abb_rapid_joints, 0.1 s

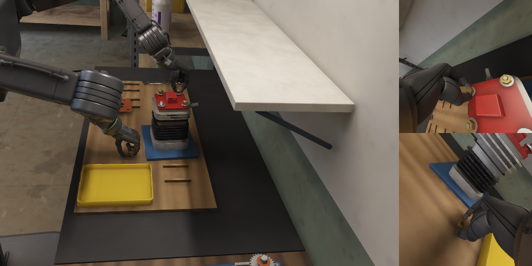R joints 90 28 -129 121 25 -65 113, 435 -71 24, 0 0 -100, 99 13 0, 15, tips 12 20 104, 12 59 105, 5 36 62, -8 34 55, -18 33 50. L joints 112 7 -125 84 78 -68 106, 604 33 195, 0 0 -100, -90 -44 0, 2, tips 9 -28 104, 17 -48 105, 6 -38 53, -8 -34 48, -18 -34 44. Torso joints 779. Base. Camera 370 -1063 751, 24 81 -54, 97 -22 10
T_ROB_R: MoveAbsJ [89.8,28.3,-129.3,120.9,25.5,-65.3,112.6], vmax, fine, tool0;
T_ROB_R: g_MoveTo 15.1;
T_ROB_R: Set_thumb [12.4,20.0,104.2];
T_ROB_R: Set_index [12.3,59.1,105.5];
T_ROB_R: Set_middle [5.3,36.3,61.9];
T_ROB_R: Set_ring [-8.1,33.7,55.4];
T_ROB_R: Set_little [-17.9,32.7,50.2];
T_ROB_L: MoveAbsJ [112.4,7.3,-125.2,83.6,78.0,-68.0,105.6], vmax, fine, tool0;
T_ROB_L: g_MoveTo 2.1;
T_ROB_L: Set_thumb [9.4,-28.1,103.8];
T_ROB_L: Set_index [17.1,-47.6,104.7];
T_ROB_L: Set_middle [5.8,-37.9,52.8];
T_ROB_L: Set_ring [-8.1,-34.4,47.9];
T_ROB_L: Set_little [-18.1,-34.3,43.6];
Set_torso [779.1];
Set_base [0.0,0.0,0.0];

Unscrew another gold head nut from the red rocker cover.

T_ROB_R: MoveAbsJ [89.8,28.3,-129.4,120.7,25.5,-65.1,112.5], vmax, fine, tool0;
T_ROB_R: g_MoveTo 14.5;
T_ROB_R: Set_thumb [12.5,20.0,104.2];
T_ROB_R: Set_index [13.3,57.3,105.5];
T_ROB_R: Set_middle [5.3,36.3,61.5];
T_ROB_R: Set_ring [-8.2,33.9,55.1];
T_ROB_R: Set_little [-17.2,32.5,49.5];
T_ROB_L: MoveAbsJ [111.6,5.2,-124.8,80.4,80.1,-72.0,109.2], vmax, fine, tool0;
T_ROB_L: g_MoveTo 0.0;
T_ROB_L: Set_thumb [20.4,-47.1,96.8];
T_ROB_L: Set_index [16.6,-32.4,97.8];
T_ROB_L: Set_middle [5.8,-38.2,52.8];
T_ROB_L: Set_ring [-8.2,-34.5,47.7];
T_ROB_L: Set_little [-18.1,-35.3,42.6];
Set_base [0.0,-0.1,0.0];
